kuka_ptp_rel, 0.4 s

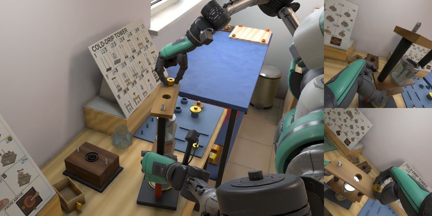R joints 138 35 -106 114 92 -68 65, 450 -19 1157, 0 0 -100, 97 26 0, 15, tips 12 31 124, 24 61 125, 7 62 125, -10 42 57, -22 41 52. L joints -31 120 5 141 149 31 17, 419 117 983, 21 -82 -53, -97 -25 0, 35, tips 15 -12 124, 15 -78 125, 6 -45 62, -10 -43 56, -22 -42 51. Torso joints 269. Base. Camera 186 704 1565, 31 -78 -55, -92 -40 4

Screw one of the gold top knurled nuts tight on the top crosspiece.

R: PTP_REL {A1 0.90, A2 -0.31, A3 -1.01, A4 0.12, A5 0.22, A6 0.33, A7 1.10}
R: GRIP(0.6)
R: SET_ring({ring_x -0.9, ring_y 1.4, ring_z -1.1})
R: SET_little({little_x -0.6, little_y 1.7, little_z -1.7})
L: PTP_REL {A1 -0.11, A2 0.12, A3 0.14, A4 -0.01, A5 0.10, A6 0.08, A7 0.00}
L: GRIP(19.4)
